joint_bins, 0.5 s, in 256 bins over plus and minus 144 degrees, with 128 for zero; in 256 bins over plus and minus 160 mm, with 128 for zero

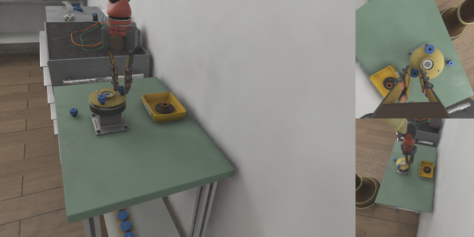R joints -21 37 27 69 0 46 126, 675 254 139, 0 0 -100, -97 25 0, 22. Torso joints 407. Camera 662 -508 507, 22 81 -54, 97 -21 9

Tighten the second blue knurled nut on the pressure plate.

128 128 128 128 128 128 160 64 128
